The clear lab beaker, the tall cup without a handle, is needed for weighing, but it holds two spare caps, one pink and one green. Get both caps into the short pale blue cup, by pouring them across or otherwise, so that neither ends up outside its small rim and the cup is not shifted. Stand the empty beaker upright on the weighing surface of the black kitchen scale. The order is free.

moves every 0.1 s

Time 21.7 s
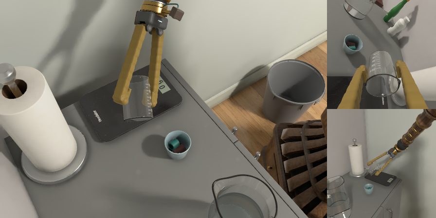C556 R477678372478562425439431461086

R488504518518494506500
R489504517518494506500
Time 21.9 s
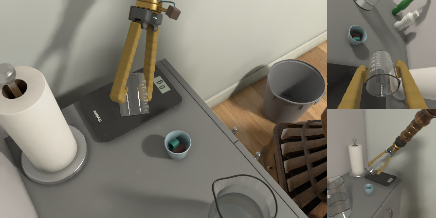C556 R473679377479572434445436447086

R489505516518495506500
R490505515518495506500
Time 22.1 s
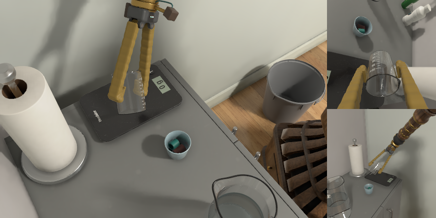C556 R471680380478579443450441436086

R491505514518495506500
R492505513518494505500
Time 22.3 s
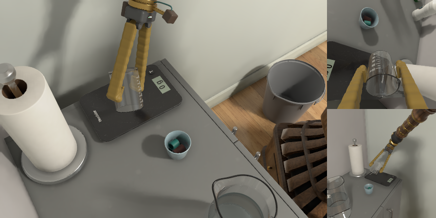C556 R469681383477585453456448427086

R493507512518494505500
R493508511517495506500
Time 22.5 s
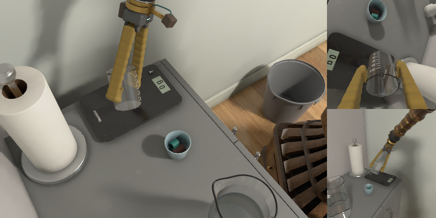C556 R468683385476589461460454421086

R494508509517495506500
R495508509518494505500
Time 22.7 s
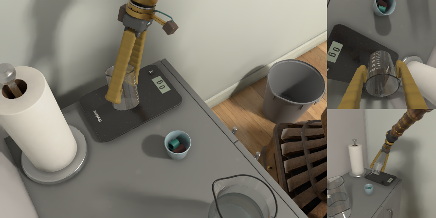C556 R466685388473592473466465413086

R496508507518494505500
R497508506518495506500
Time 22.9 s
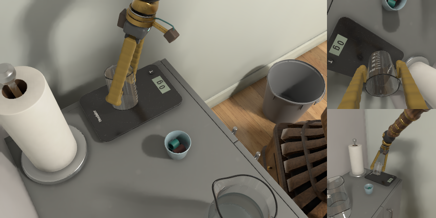C556 R465686389471594481470473409086

R498508505518495506500
R498509505517494505500
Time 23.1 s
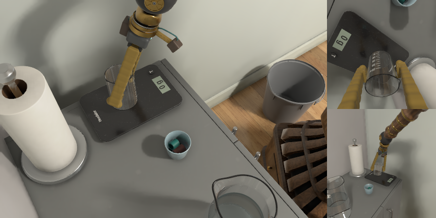C556 R465688390467594493475484405086

R498512504517494505500
R499513503513496504500
